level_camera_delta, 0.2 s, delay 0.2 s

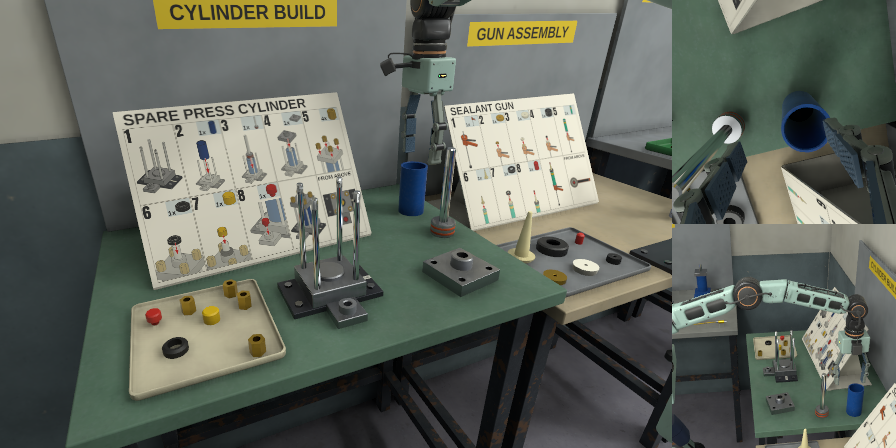R 178 247 868, 0 100 0, -40 0 92, 83. Base. Camera 400, 0 44 90, 100 1 0

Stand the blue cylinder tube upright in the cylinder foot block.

R500500501 B508498500
